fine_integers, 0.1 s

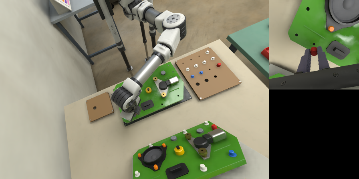R 780 -240 80, 0 -1 -100, -69 73 -1, 18. Base. Camera 964 -179 705, -44 -2 -90, 37 91 -20
78005,-24031,8014,11598,-29177,114,1776,0,0,0

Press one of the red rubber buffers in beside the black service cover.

77845,-24148,7114,11587,-29180,109,33,1,-2,0
